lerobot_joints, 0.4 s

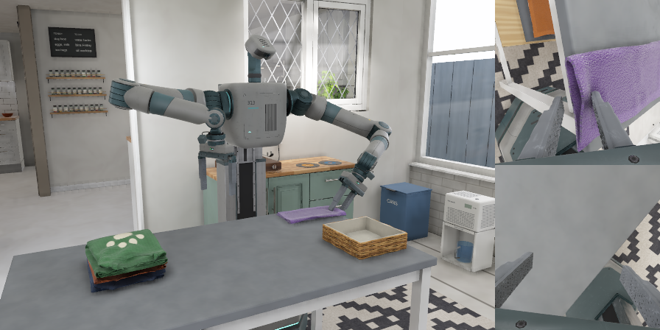R joints 112 67 -123 133 -92 75 -53, 430 -345 162, 0 0 -100, -89 -45 0, 128. L joints 44 62 -75 117 88 -48 41, 439 186 2, -2 -62 -78, -2 -78 62, 41. Torso joints 713. Base. Camera 1744 -844 517, -89 42 -19, 43 90 -1
{"right_j1.pos": 112.0, "right_j2.pos": 67.0, "right_j3.pos": -123.0, "right_j4.pos": 133.2, "right_j5.pos": -92.4, "right_j6.pos": 74.8, "right_j7.pos": -53.0, "right_grip.pos": 100, "left_j1.pos": 44.2, "left_j2.pos": 61.7, "left_j3.pos": -74.5, "left_j4.pos": 117.4, "left_j5.pos": 88.3, "left_j6.pos": -48.0, "left_j7.pos": 40.8, "left_grip.pos": 32, "t1.pos": 713.1, "forward.pos": 0.0, "left.pos": 0.0, "turn_left.pos": 0.0}

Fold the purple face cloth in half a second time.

{"right_j1.pos": 112.0, "right_j2.pos": 67.0, "right_j3.pos": -123.0, "right_j4.pos": 133.2, "right_j5.pos": -92.4, "right_j6.pos": 74.9, "right_j7.pos": -53.0, "right_grip.pos": 100, "left_j1.pos": 44.4, "left_j2.pos": 62.4, "left_j3.pos": -74.4, "left_j4.pos": 117.4, "left_j5.pos": 88.7, "left_j6.pos": -48.7, "left_j7.pos": 40.4, "left_grip.pos": 31, "t1.pos": 712.8, "forward.pos": -0.1, "left.pos": 0.0, "turn_left.pos": 0.0}
